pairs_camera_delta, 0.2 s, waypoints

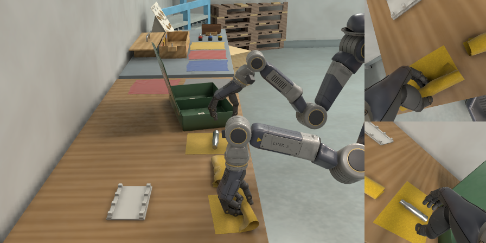R 159 -19 1573, 4 92 38, -100 1 7, 50, tips 15 14 124, 21 79 126, 4 79 125, -12 80 122, -28 81 109. L 175 236 1180, 59 71 39, 78 -62 -7, 22, tips 15 -29 125, 24 -66 126, 6 -67 125, -10 -43 56, -22 -42 51. Base. Camera 1542, -4 -92 -38

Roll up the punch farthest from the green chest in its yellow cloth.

R: position x=+0 y=+0 z=+0 grip=+1 thumb thumb_x=+0 thumb_y=+0 thumb_z=+0 index index_x=+0 index_y=+0 index_z=+0 middle middle_x=+0 middle_y=+0 middle_z=+0 ring ring_x=+0 ring_y=+0 ring_z=+0 little little_x=+1 little_y=+0 little_z=+0 | L: position x=+0 y=-2 z=+0 rotation rx=-0.1 ry=+0.2 rz=+0.8 grip=-15 thumb thumb_x=+3 thumb_y=-32 thumb_z=-13 index index_x=-2 index_y=+18 index_z=-6 middle middle_x=-1 middle_y=+16 middle_z=-6 ring ring_x=-1 ring_y=+0 ring_z=+1 little little_x=+0 little_y=+0 little_z=+0 | base forward=+0 left=+0 turn_left=+0.0
